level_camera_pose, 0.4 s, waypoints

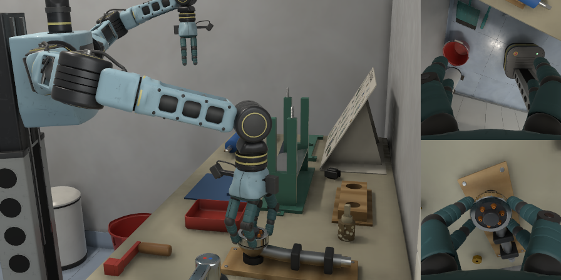R 65 415 833, 0 100 0, 58 0 81, 43, tips 19 -30 131, 19 29 131, -19 30 131, -19 -30 131. L -83 169 1731, 0 100 0, 7 0 -100, 112, tips 19 66 131, 19 -66 131, -19 -66 131, -19 66 131. Base. Camera 485, -1 26 96, 100 4 0
R516604458500600500558500581043t500500500i500500500m500500500r500500500 L479542683500600500507500400112t500500500i500500500m500500500r500500500 B500500500

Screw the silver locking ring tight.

R516604458500600500559500581069t500481500i500520499m500519500r500482500
